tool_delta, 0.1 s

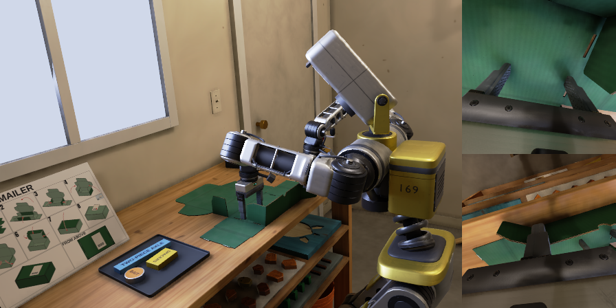R 230 548 1347, -20 98 -5, -61 -17 -78, 0. L 18 607 1297, -1 100 0, -62 0 -79, 94. Base. Camera 622, -3 29 96, 100 10 0

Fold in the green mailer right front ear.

R499480531500501499500 L501501521500501500501 B500500500
